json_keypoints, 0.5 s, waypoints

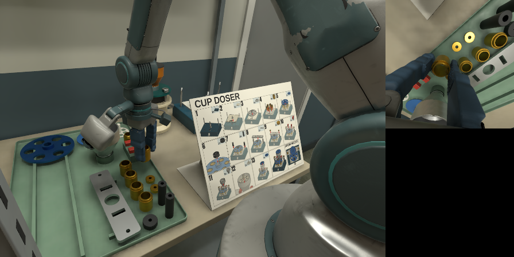R 494 99 82, 0 0 -100, -54 84 0, 34. Base. Camera 1 275 483, 70 -50 -50, -54 -84 8
{"arm": {"points": [494.8, 99.7, 201.6, 509.0, 76.8, 81.6, 480.0, 122.1, 81.6]}, "base": [0.0, 0.0, 0.000]}

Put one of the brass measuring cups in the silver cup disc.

{"arm": {"points": [501.4, 90.4, 271.0, 513.2, 71.6, 151.0, 489.3, 108.5, 151.0]}, "base": [0.2, -0.1, 0.000]}
